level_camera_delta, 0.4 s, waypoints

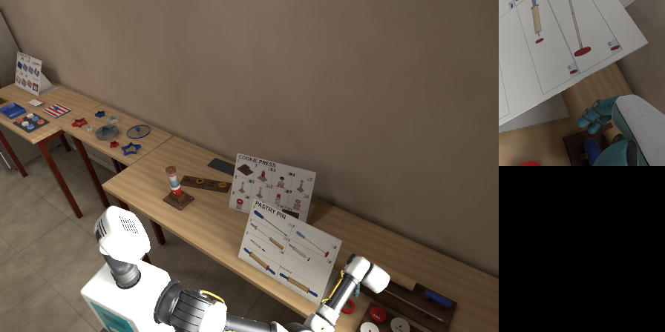R 314 1221 740, -1 100 1, -11 -1 99, 77, tips 15 1 125, 24 92 126, 6 93 125, -10 40 66, -22 39 59. Base. Camera 1380, -4 64 77, 100 6 0

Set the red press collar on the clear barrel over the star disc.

R498618486500501499501t500500500i500501499m501500500r500500500l500500500
